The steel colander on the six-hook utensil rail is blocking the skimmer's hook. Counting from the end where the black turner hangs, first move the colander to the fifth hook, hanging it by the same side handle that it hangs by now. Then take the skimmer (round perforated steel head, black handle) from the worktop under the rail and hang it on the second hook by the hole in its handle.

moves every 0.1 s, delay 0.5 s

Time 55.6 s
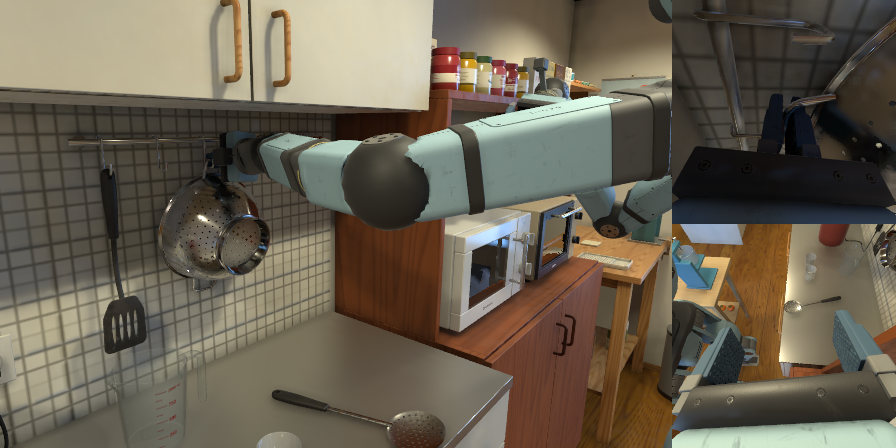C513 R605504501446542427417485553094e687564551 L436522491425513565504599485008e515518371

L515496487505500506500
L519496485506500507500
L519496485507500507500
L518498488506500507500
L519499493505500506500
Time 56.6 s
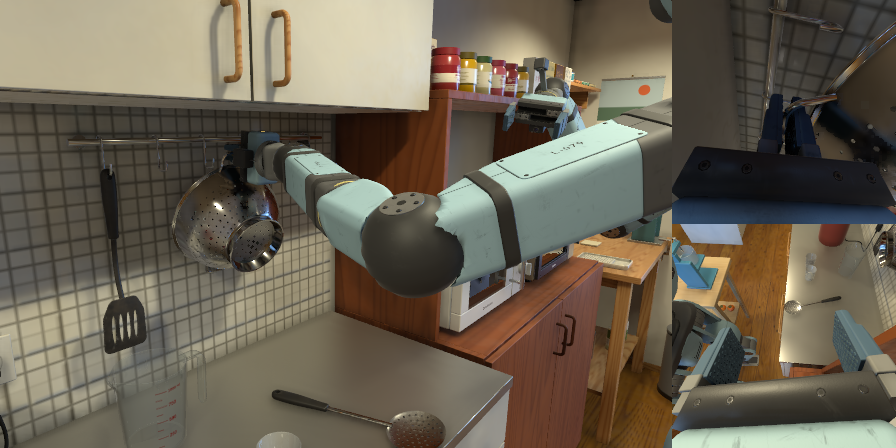C513 R605504501446542427417485553094e687564551 L449517480426490567492599506008e519532358

L534499539e503508533
L534499539e504507535
L530499538e504504535
L523499535499500499500
L514500532497500497500
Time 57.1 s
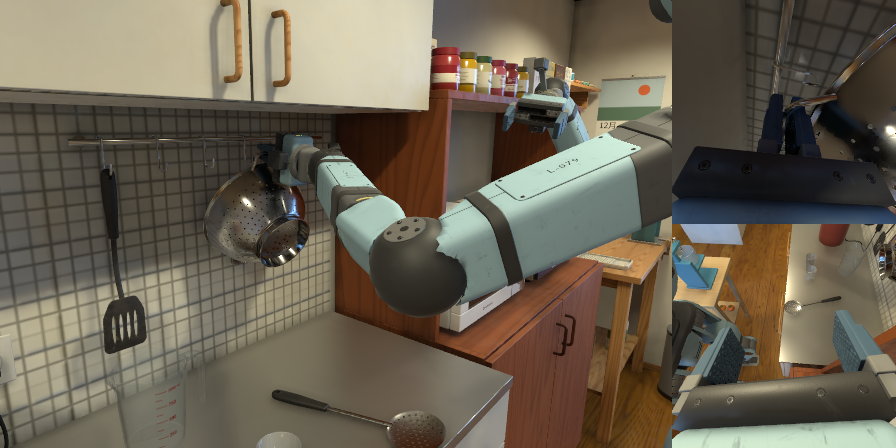C513 R605504501446543427417485553094e687564551 L465516490427485566488599510008e522539362

L505500527496501495500
L497500520496501495500
L493500515495500495500
L492500511496500496500
L493500507497500496500
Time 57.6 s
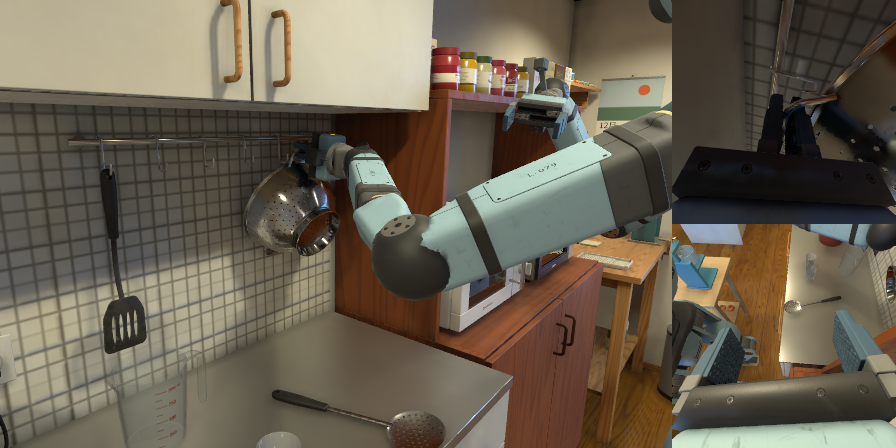C513 R605504501446542427417485553094e687564551 L480516511426486566489599509008e524542381

L495499504
L498499502499500499500
hold
L500499500
hold
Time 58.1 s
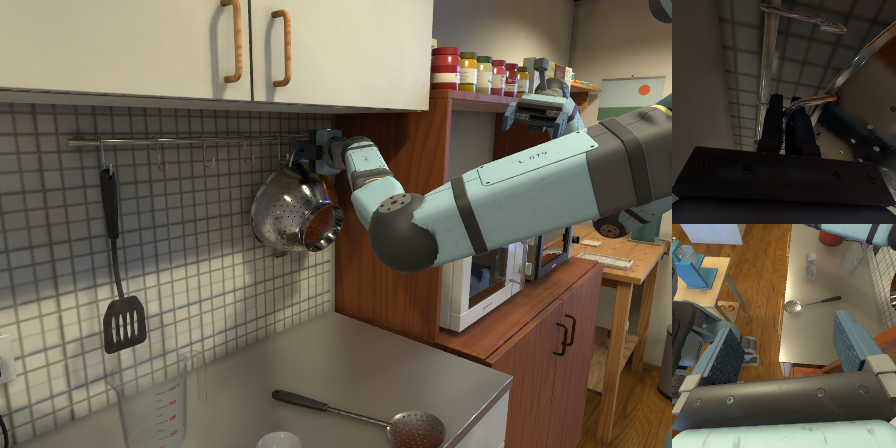C513 R605504501446542427417485553094e687564551 L477517521426498567498600501008e523537392

hold
L500499500
L499500500
L497500501499500499500
L495500503498500498500
L494499506497500497500
L493500507497499497500
L492499507497499497500
L492499507497500497500
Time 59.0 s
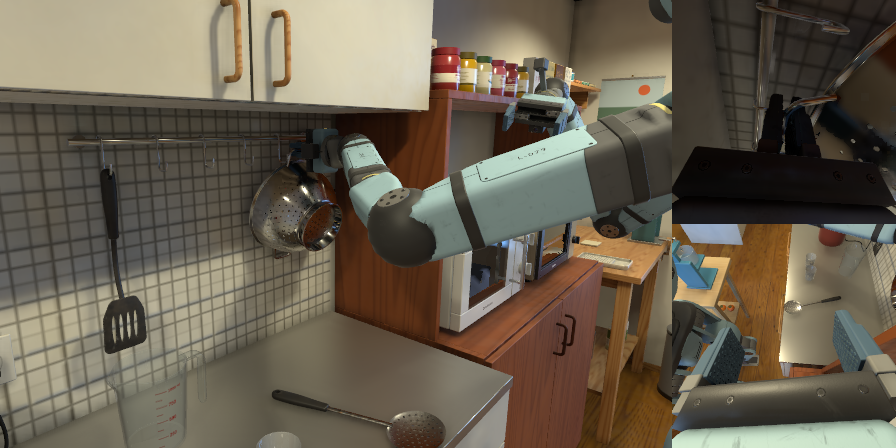C513 R605504501446542427417485553094e687564551 L476517522426500567500600500008e523536393

L493500507497500497500
L494501505497500498500
L496503503497500500500
L498505502497500501500
L499508501496500502500
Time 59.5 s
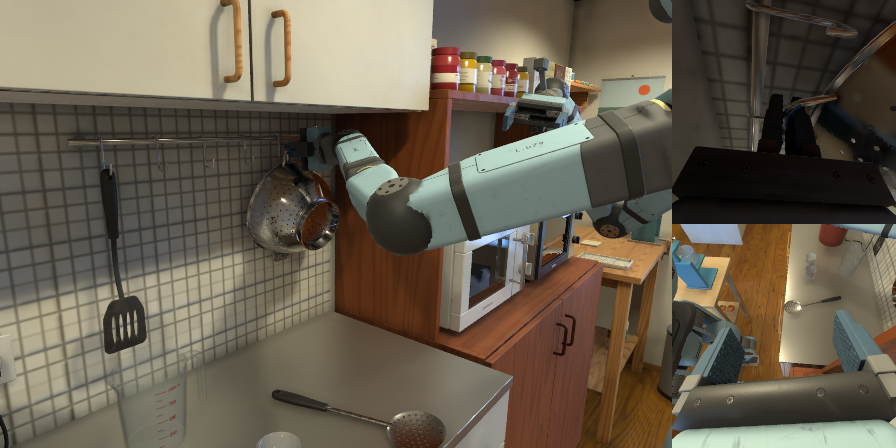C513 R605504501446542427417485553094e687564551 L472518525425507566505600495008e523532397

L500509500496500503500
L500508499497500503500
L500506499497500502500
L500504500498500502500
hold
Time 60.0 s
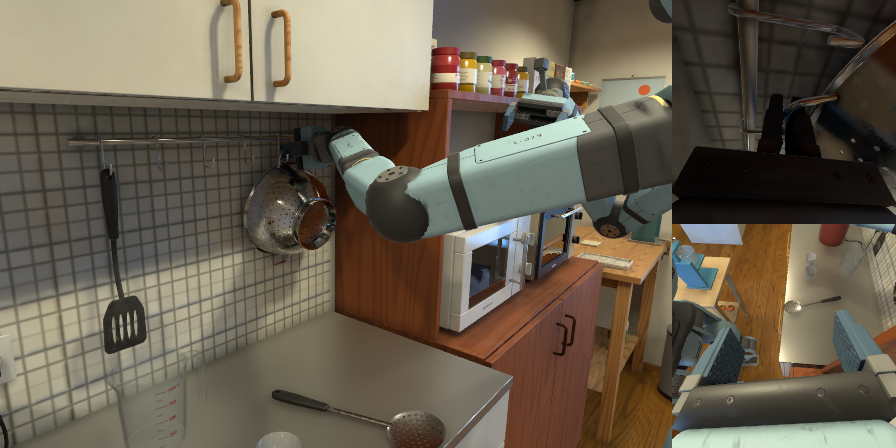C513 R605504501446542427417485553094e687564551 L469520528426513566508599489008e523529400

L501500500
hold
hold
L501500500500500500513
hold
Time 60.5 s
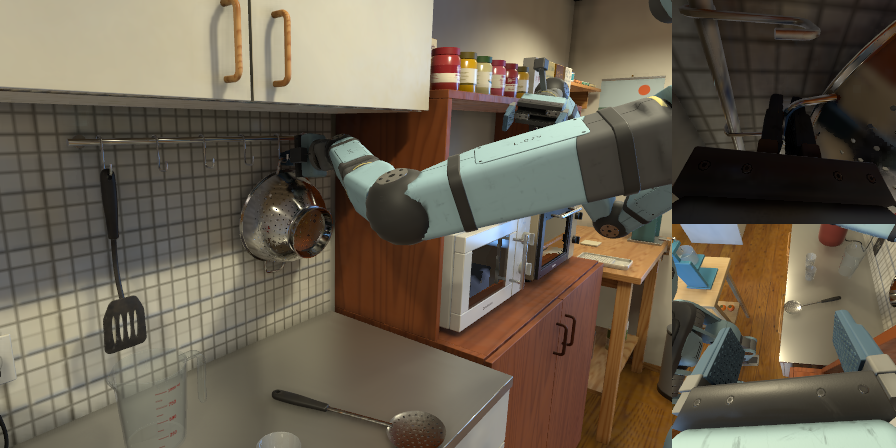C513 R605504501446542427417485553094e687564551 L469524527425513565503599483008e523530400

hold
hold
L501500499
L508499492
L518497484e495502480
L527498475e494504472
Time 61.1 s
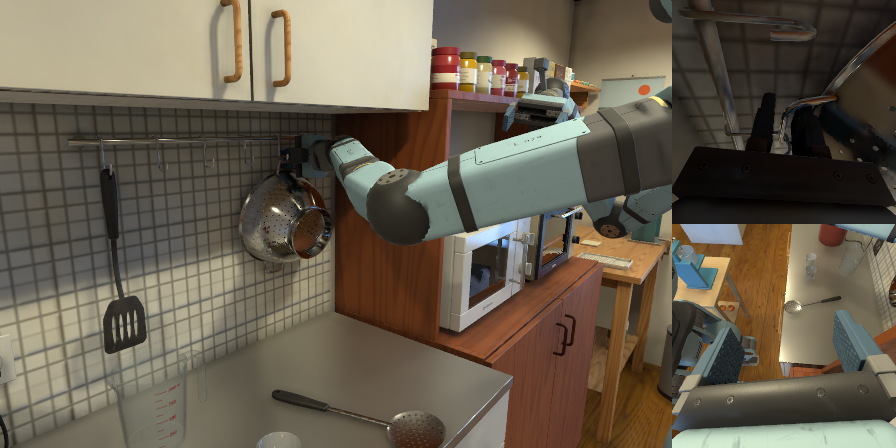C513 R605504501446542427417485553094e687564551 L469524527425513565503599483021e523530400

L534500469
L540503463
L544506459500500499536
L544512457501498496500e500512461
L540518456503496492500
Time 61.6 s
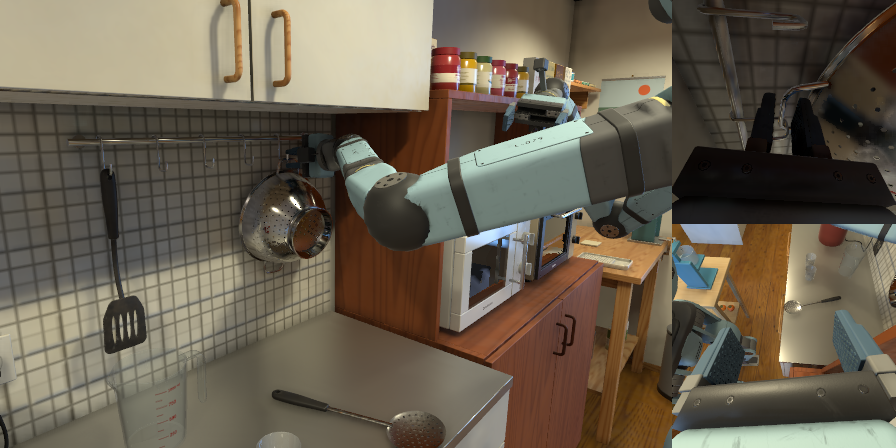C513 R605504501446542427417485553094e687564551 L475523523425513565503599483021e522531396

L531529458506492485500
L521539462509489478500
L512545467510487474500
L506547471510486473500
L505546473510486472500e515523482
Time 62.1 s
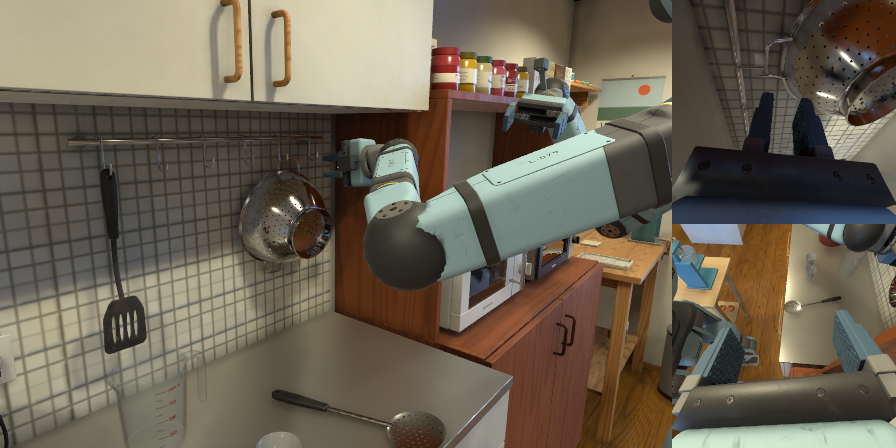C513 R605504501446542427417485553094e688564551 L498527501425515564507599485035e521537375

L506546473511486472500e516521481
L505546472510485474500e517521479
L506547471509484474500e519521479
L506548471509482475500e520520479
L506549470508480476500
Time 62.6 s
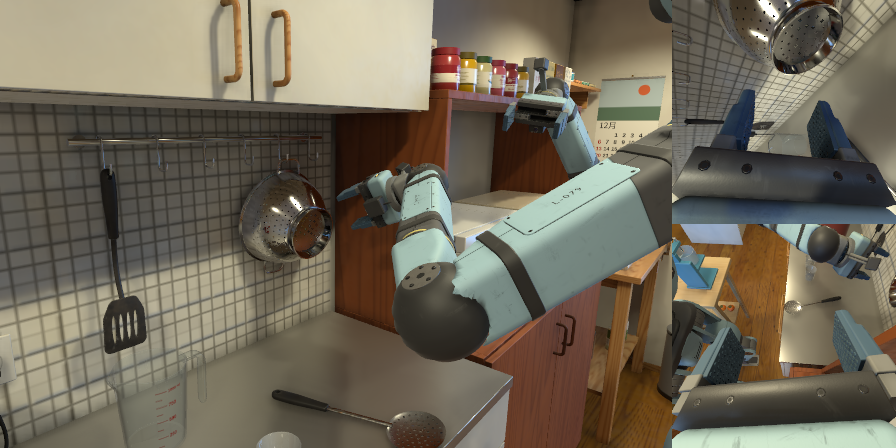C513 R605504501446542427417485553094e687564551 L507549482424539552550586508057e528551362

L507550469507479477500
L507550469506477479500
L507551468505476480500
L507551468504476480500
L507551469503476480500e523514485
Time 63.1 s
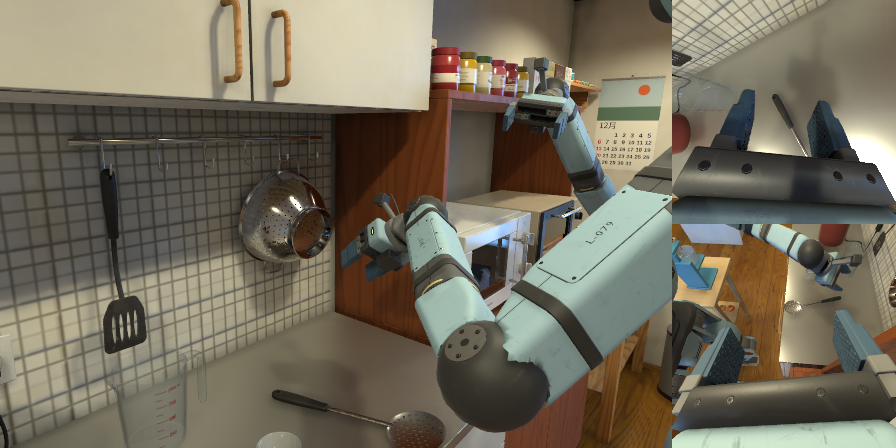C513 R605504501446542427417485553094e687564551 L510575466436566540576549543057e538563350

L507551471503478482500
L505548477502483487500
L504544484501489492500
L503536490500493496500
L502526493500496498500
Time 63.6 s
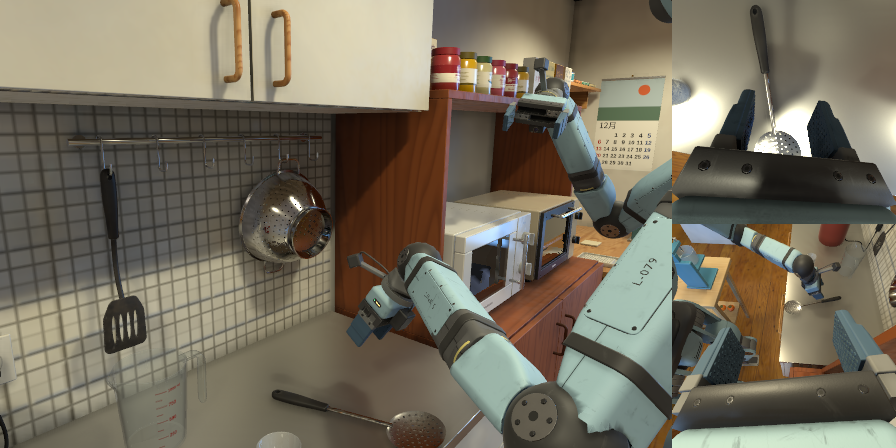C513 R605504501446542427417485553094e687564551 L514604448453585523561512578057e552574340

L500513497
hold
L501500500
hold
hold
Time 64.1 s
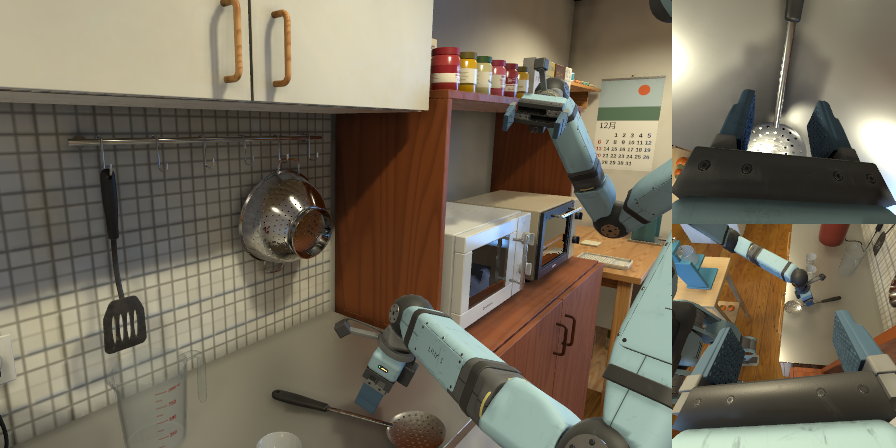C513 R605504501446542427417485553094e688564551 L517627438465593515541500591057e563580336

hold
L499500500
L499501500
hold
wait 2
L499503501501500503500
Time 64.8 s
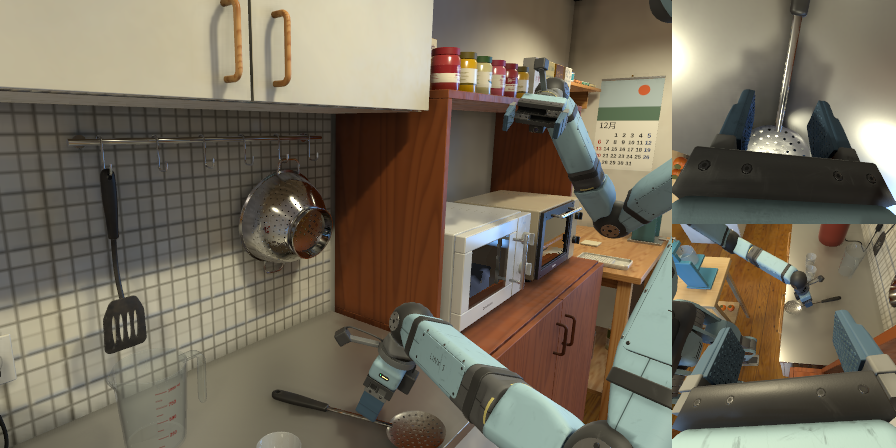C513 R605504501446542427417485553094e688564551 L517629438465593515540500592057e564580336

L498507502502500506500
L497508502503500507500
L497508502504500508500
L497508501504500508500
L497508501503500508500
L497507501503500507500
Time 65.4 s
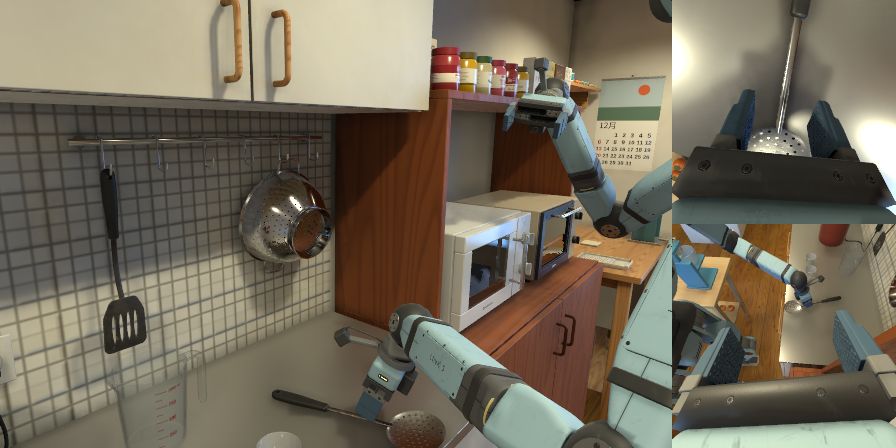C513 R605504501446542427417485553094e688564551 L516630438464592516540500592057e564581336

L498506501503500506500
hold
L500501500
Le497499499
L500500500500500500460
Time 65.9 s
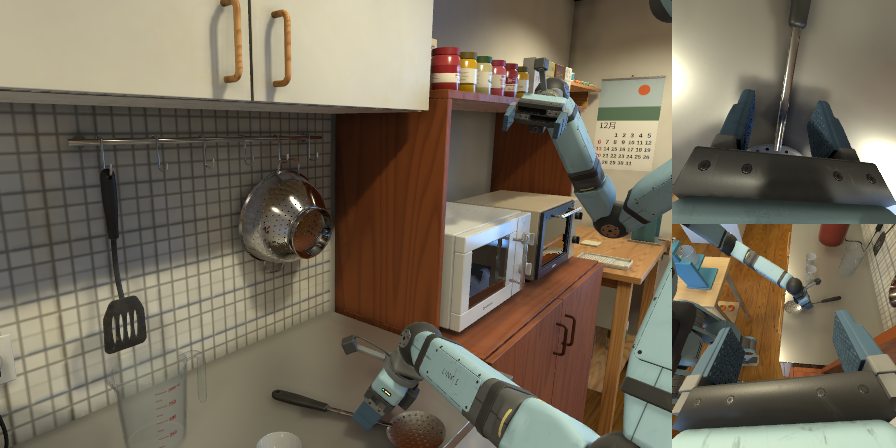C513 R605504501446542427417485553094e688564551 L515635439451584521540501592057e568583335

L500500500500500500460
L500500500500500500460
L500500500500500500460
hold
hold
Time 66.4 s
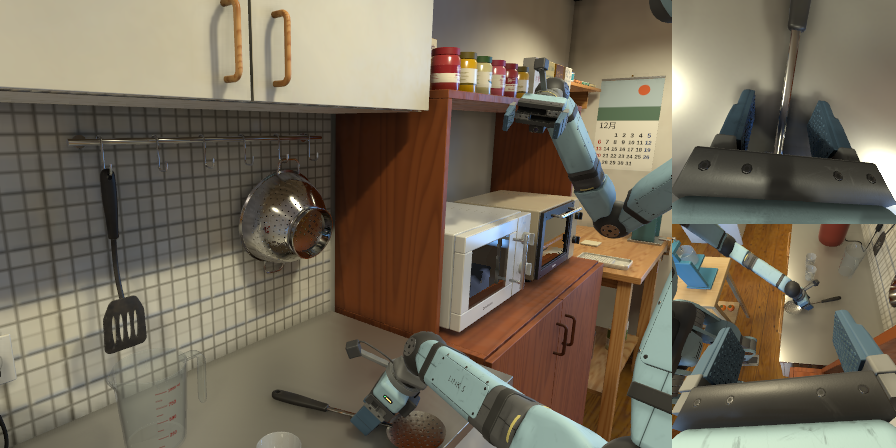C513 R605504501446542427417485553094e687564551 L514636439446581523540500592057e569583334

hold
hold
L500487500
L500473499
L499463499
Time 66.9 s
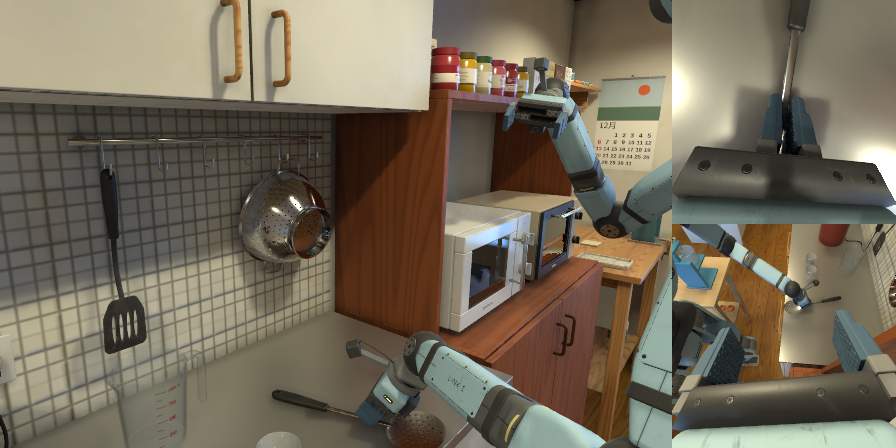C513 R605504501446542427417485553094e687564551 L514636439446581523540500592008e569583334

L498458499500500501500e488490494
L495454497501501501500e485486491
L491451493501502502500e483483488
L485447488502504503500e481478483
L481445485502505503500e480472478
L479444483502505503500
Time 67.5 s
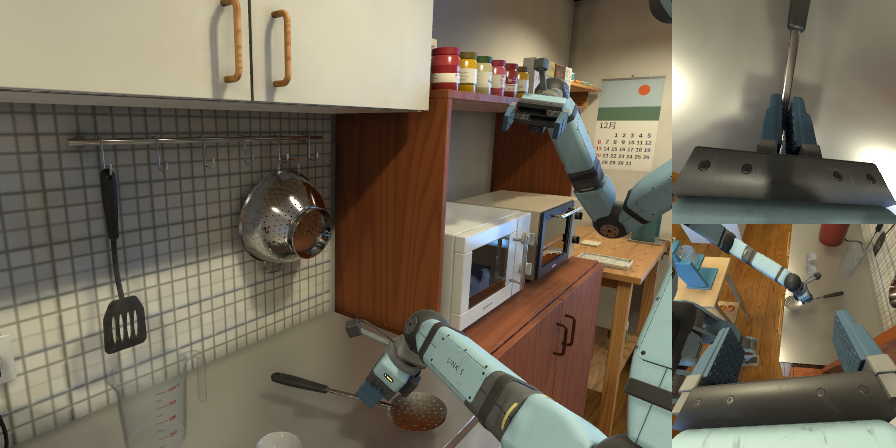C513 R605504501446542427417485553094e687564551 L514624439447581523540500592009e567581332

L477444482503506504500
L477445482503506504500
L476445481503506504500
L474445480503506504500
L473447479503506504500
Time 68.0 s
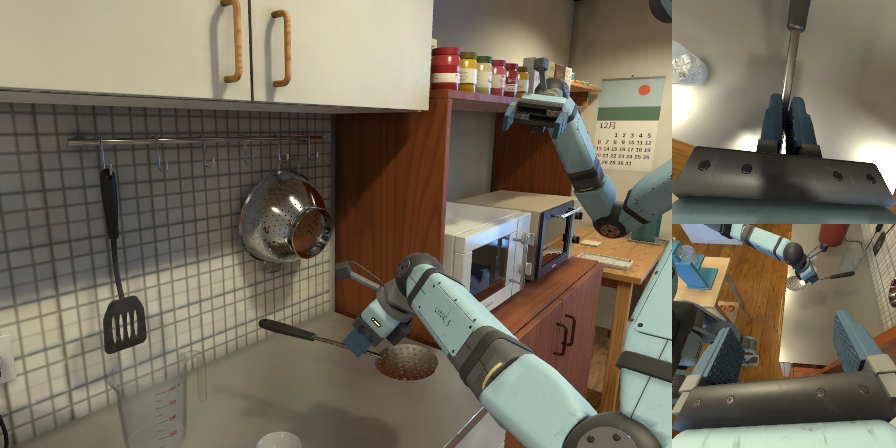C513 R605504501446542427417485553094e687564551 L507595433445578529546500589009e557570324

L471449478503507505500e490451474
L470450479503507505500
L469452485502506504500
L467456494502505504500
L466464507502503503500
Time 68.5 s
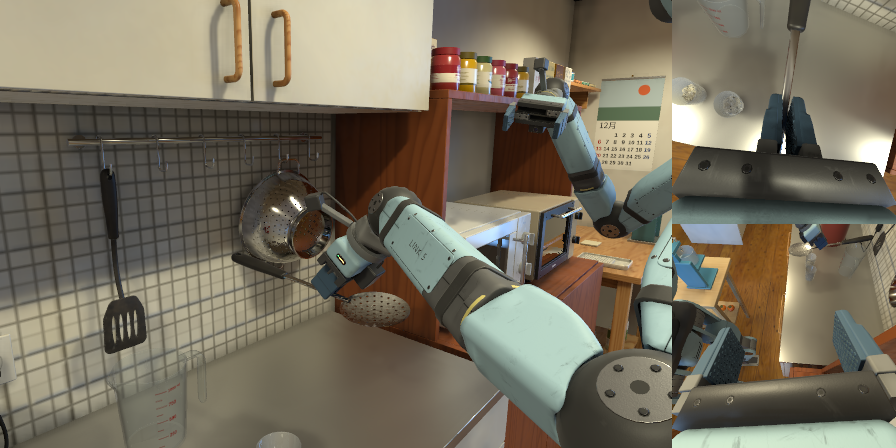C513 R605504501446542427417485553094e688564551 L493564422444573540556499583009e548550310

L467472517501501502500
L470478523501501502500
L473481524
L479485521
L484488516500500501500
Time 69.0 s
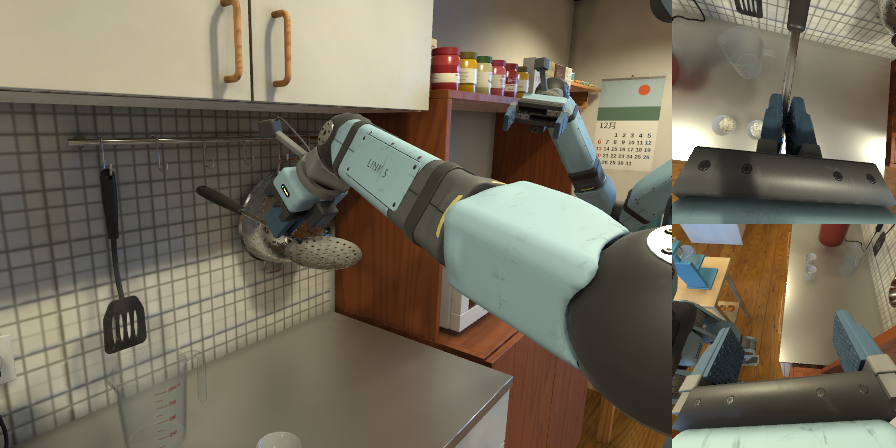C513 R605504501446542427417485553094e688564551 L476538414444566549566500575009e543528301

L492494509
hold
L500500500
hold
hold
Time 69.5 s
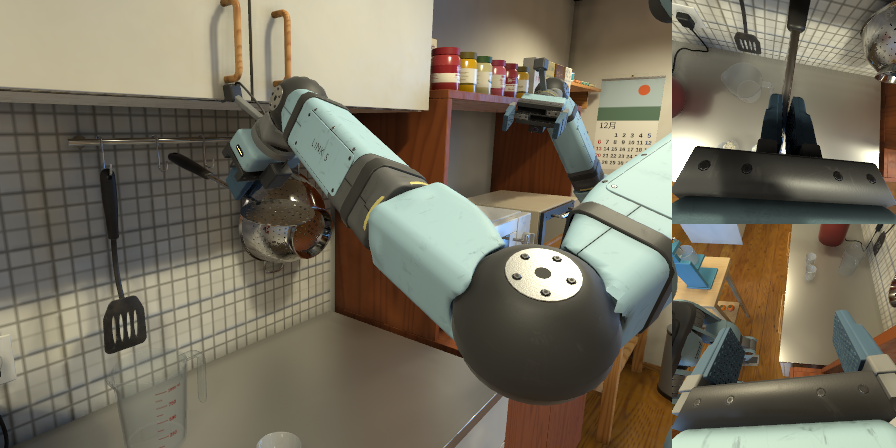C513 R605504501446543427417485553094e687564551 L461527426443565551567500574009e533536320

L497499502
L493498504499500499500
L493498505
L494499506499500499500
L497501503499500499500
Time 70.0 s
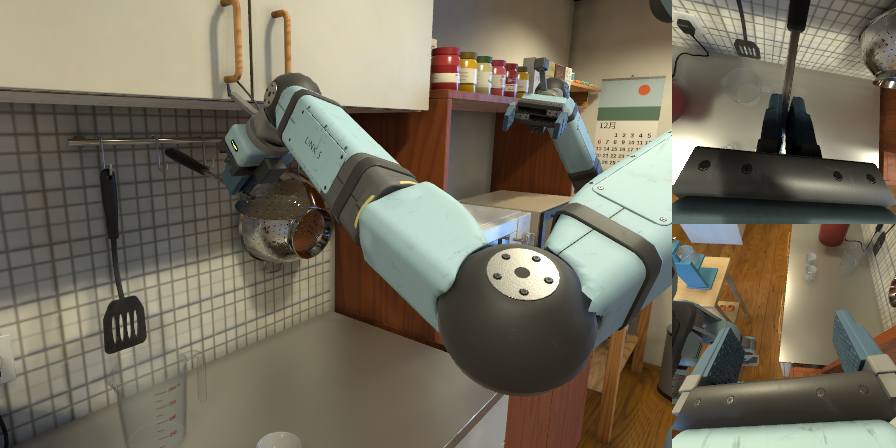C513 R605504501446542427417485553094e688564551 L460526427443565551567501574009e531536324

L499501501499500499500
L500501500499500499500
L500502500499500499500
L500502500499500498500
L500502500499500498500
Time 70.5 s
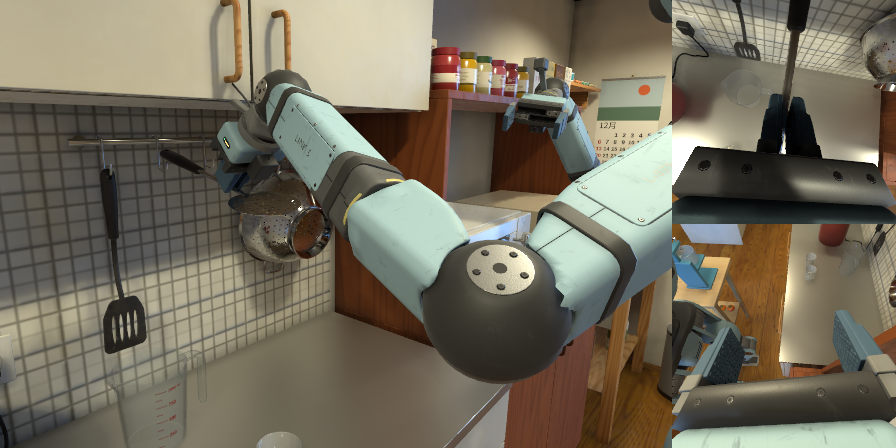C513 R605504501446542427417485553094e687564551 L457526430444567550567501574009e529537328

L500503500
L499504501
L499507501501500502500
L499509501502500503500
L500505500502500502500
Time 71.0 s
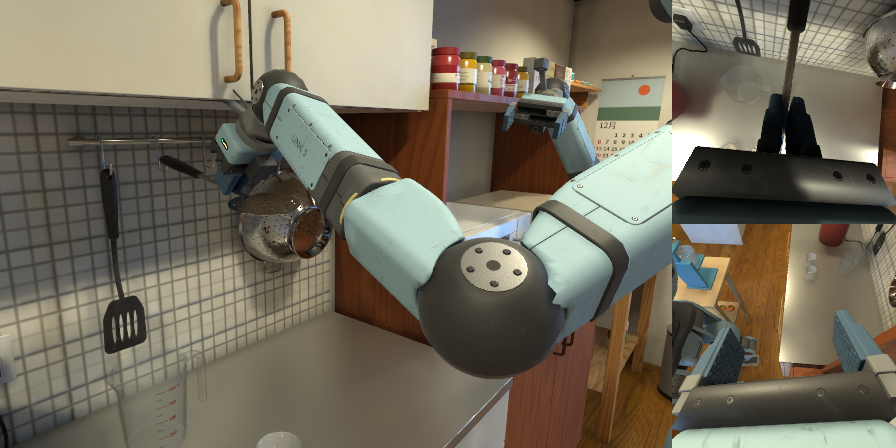C513 R605504501446542427417485553094e688564551 L457527430446569548567500574009e529537329

L500501500
hold
hold
L499506501502500502500
L497514502504500505500
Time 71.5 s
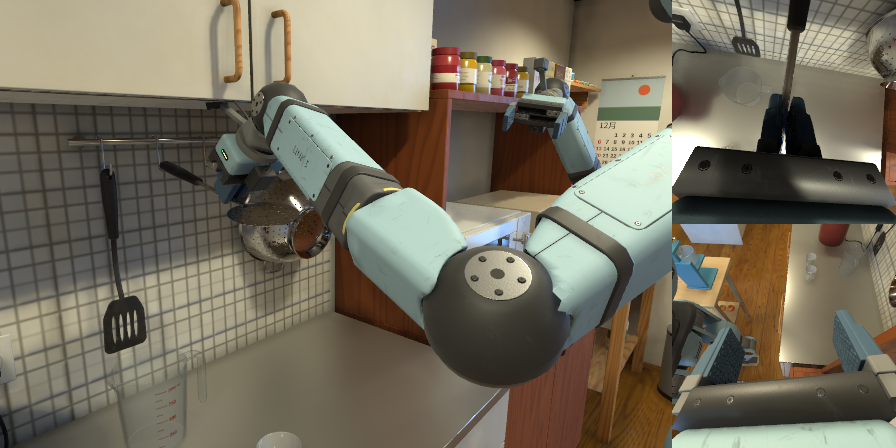C513 R605504501446542427417485553094e688564551 L456531430445568549567501574009e529538329

L496519503505500506500
L495522505506500506500
L493526507506500506500
L490528509506500507500
L487529511507500508500
L486529513507500508500
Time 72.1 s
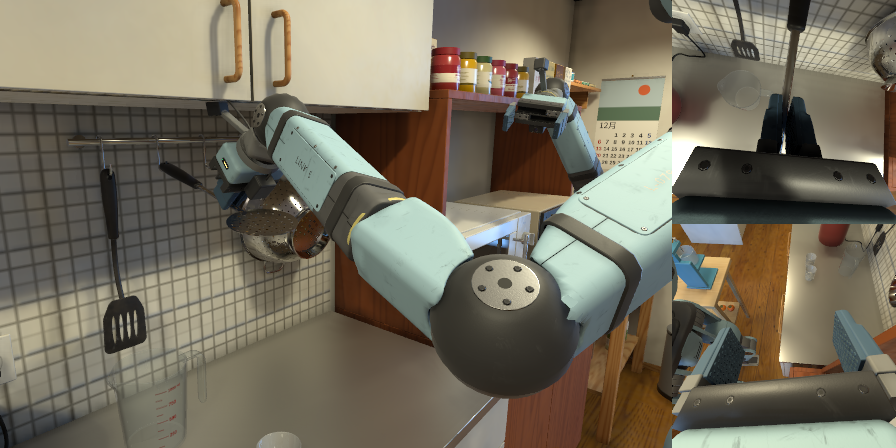C513 R605504501446542427417485553094e688564551 L455534431443564551567501574009e531540327

L484528515507500509500
L482526517508500509500
L481523518508500508500
L480521519507500508500
L479519520507500509500
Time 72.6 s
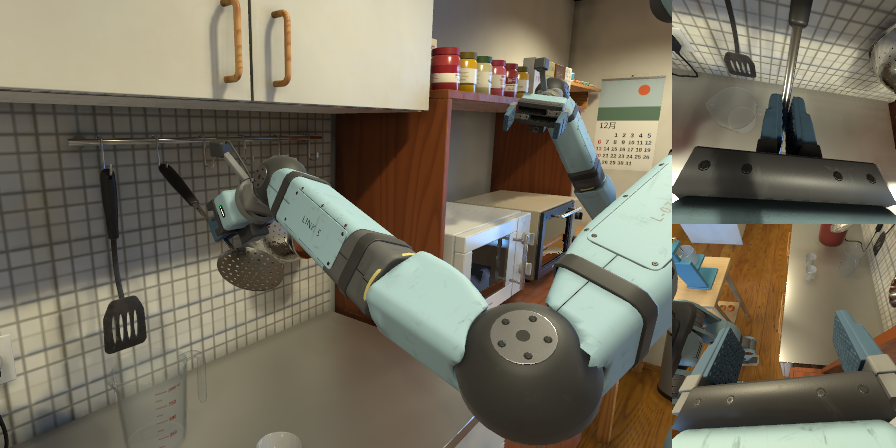C513 R605504501446542427417485553094e687564551 L451548435435548559567500574009e537550328

L478516521508499508500
L476514522508499508500
L475513522507500508500
L477511521506500507500
L479509519505500506500
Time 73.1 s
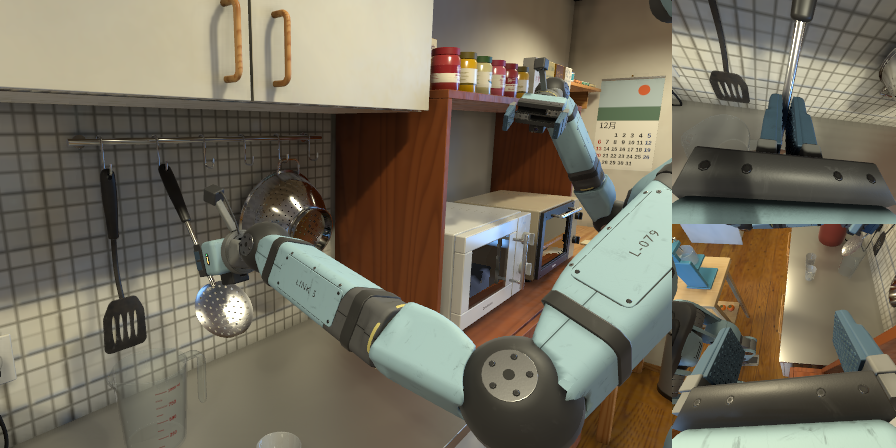C513 R605504501446543427417485553094e687564551 L440562444429527565567501574009e540562341

L481507517504500505500
L484504514503500503500
L491503508501499501500
hold
L500502500499500499500
